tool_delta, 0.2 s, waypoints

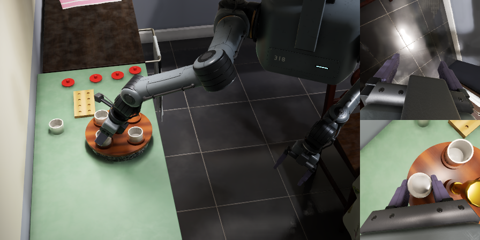R -262 1243 1273, -47 86 18, 36 0 93, 51. L 396 1404 1242, -45 89 -12, -82 -35 46, 94. Base. Camera 2193, 0 68 74, 100 0 0

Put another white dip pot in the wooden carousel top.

R496500507501499500510 L500500500500500500500 B500500500
